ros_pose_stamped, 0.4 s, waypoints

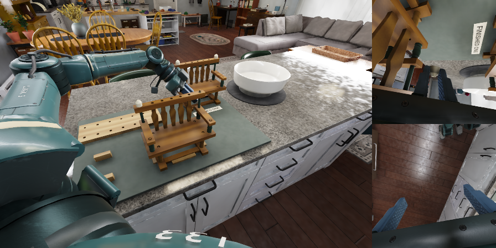R 337 -333 407, 0 0 -100, 0 100 0, 110. L 554 339 171, 36 -61 -70, 87 50 0, 17. Base. Head 36 41. Camera 97 50 501, 61 44 -65, 59 -81 0
right_pose: {position: {x: 0.3370, y: -0.3328, z: 0.4071}, orientation: {x: 0.000, y: 1.000, z: 0.001, w: 0.000}}
right_gripper: {position: 0.1100}
left_pose: {position: {x: 0.5537, y: 0.3387, z: 0.1706}, orientation: {x: 0.463, y: 0.799, z: -0.191, w: 0.334}}
left_gripper: {position: 0.0173}
base: {forward: 0.0000, left: 0.0000, turn_left: 0.000}
head: {pan: 0.626, tilt: 0.714}

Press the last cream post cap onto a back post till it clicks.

right_pose: {position: {x: 0.3372, y: -0.3328, z: 0.4070}, orientation: {x: 0.000, y: 1.000, z: 0.001, w: 0.000}}
left_pose: {position: {x: 0.5388, y: 0.3223, z: 0.2544}, orientation: {x: 0.463, y: 0.799, z: -0.191, w: 0.333}}
left_gripper: {position: 0.0005}
base: {forward: 0.0000, left: 0.0001, turn_left: 0.000}
